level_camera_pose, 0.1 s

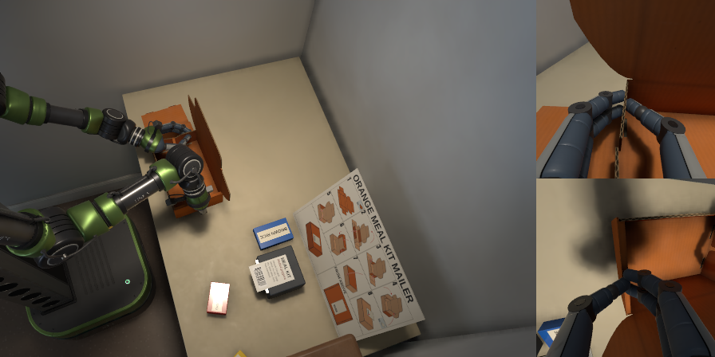R -89 1237 457, -2 98 22, -41 -21 89, 0, tips 0 -2 142, 12 6 146, -12 5 146. L -145 1270 692, 86 36 37, 39 2 -92, 0, tips 0 6 144, 12 -7 146, -12 -7 146. Base. Camera 2106, 9 91 40, 100 -10 0
R478809364498598522459479589000t500500500i500500500m500500500 L464817423586536537539502408000t500500500i500500500m500500500 B500500500

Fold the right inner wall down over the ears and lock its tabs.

R477814364498598522460479589000t500522486i500478489m500479488 L463819423586534537539502408000t500473482i500524487m500525486
